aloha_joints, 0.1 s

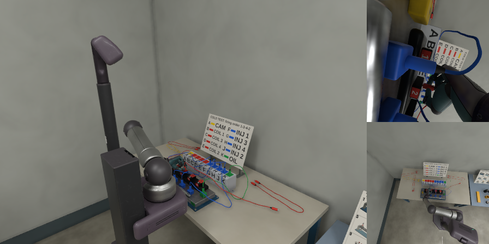R joints -80 76 -23 81 112 -58 -102, 467 342 103, 48 -78 -40, 87 49 9, 1, tips 15 35 105, 18 57 108, 6 45 63, -10 44 55, -22 42 50. Torso joints 806. Base. Camera -348 -735 903, 57 76 -32, 79 -61 -4
[-1.403, 1.325, -0.400, 1.416, 1.952, -1.021, -1.773, 0.01, 0.015, 0.035, 0.105, 0.018, 0.057, 0.108, 0.006, 0.045, 0.063, -0.010, 0.044, 0.055, -0.022, 0.042, 0.050, 0.806, 0.000, 0.000, 0.000]

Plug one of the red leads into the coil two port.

[-1.403, 1.337, -0.397, 1.414, 1.952, -1.018, -1.767, 0.00, 0.020, 0.052, 0.095, 0.022, 0.040, 0.097, 0.006, 0.045, 0.063, -0.010, 0.044, 0.055, -0.021, 0.042, 0.050, 0.805, 0.000, 0.000, 0.000]
